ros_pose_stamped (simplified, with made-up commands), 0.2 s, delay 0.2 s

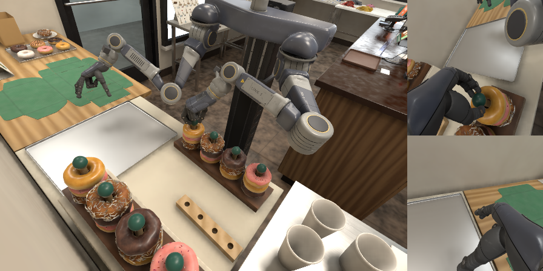R 540 -406 151, 31 40 -87, 79 -62 0, 96, tips 15 -12 123, 24 106 124, 7 107 126, -10 41 66, -22 39 59. L 362 5 156, 0 0 -100, -77 64 -1, 24, tips 16 -27 125, 24 -67 125, 6 -66 125, -10 -43 56, -22 -42 51. Base. Camera 868 415 689, -60 -42 -68, -64 76 9
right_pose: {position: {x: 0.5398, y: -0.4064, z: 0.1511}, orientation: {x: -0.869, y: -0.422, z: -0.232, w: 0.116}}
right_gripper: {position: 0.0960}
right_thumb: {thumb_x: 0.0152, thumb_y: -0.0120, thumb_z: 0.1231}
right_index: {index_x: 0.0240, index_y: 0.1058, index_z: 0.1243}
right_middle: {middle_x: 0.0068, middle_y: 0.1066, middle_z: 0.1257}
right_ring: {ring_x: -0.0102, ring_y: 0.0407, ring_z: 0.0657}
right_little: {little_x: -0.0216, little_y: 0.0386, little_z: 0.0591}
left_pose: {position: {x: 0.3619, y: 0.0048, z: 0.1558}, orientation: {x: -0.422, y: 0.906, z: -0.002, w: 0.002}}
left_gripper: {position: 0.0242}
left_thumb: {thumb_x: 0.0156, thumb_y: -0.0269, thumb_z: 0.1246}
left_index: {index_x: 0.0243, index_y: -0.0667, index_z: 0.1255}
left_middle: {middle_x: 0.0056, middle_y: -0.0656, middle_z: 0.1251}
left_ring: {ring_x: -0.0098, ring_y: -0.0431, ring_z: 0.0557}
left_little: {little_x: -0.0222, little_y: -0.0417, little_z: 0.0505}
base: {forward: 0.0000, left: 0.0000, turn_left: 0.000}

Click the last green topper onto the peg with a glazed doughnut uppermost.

right_pose: {position: {x: 0.5398, y: -0.4064, z: 0.1511}, orientation: {x: -0.869, y: -0.422, z: -0.232, w: 0.115}}
right_thumb: {thumb_x: 0.0152, thumb_y: -0.0121, thumb_z: 0.1232}
right_index: {index_x: 0.0241, index_y: 0.1060, index_z: 0.1247}
right_middle: {middle_x: 0.0068, middle_y: 0.1068, middle_z: 0.1257}
right_ring: {ring_x: -0.0103, ring_y: 0.0406, ring_z: 0.0652}
right_little: {little_x: -0.0212, little_y: 0.0386, little_z: 0.0589}
left_pose: {position: {x: 0.3613, y: 0.0060, z: 0.1687}, orientation: {x: -0.423, y: 0.906, z: -0.001, w: 0.001}}
left_gripper: {position: 0.0356}
left_thumb: {thumb_x: 0.0154, thumb_y: -0.0197, thumb_z: 0.1247}
left_index: {index_x: 0.0245, index_y: -0.0734, index_z: 0.1254}
left_middle: {middle_x: 0.0057, middle_y: -0.0727, middle_z: 0.1252}
left_ring: {ring_x: -0.0099, ring_y: -0.0426, ring_z: 0.0567}
left_little: {little_x: -0.0217, little_y: -0.0417, little_z: 0.0508}
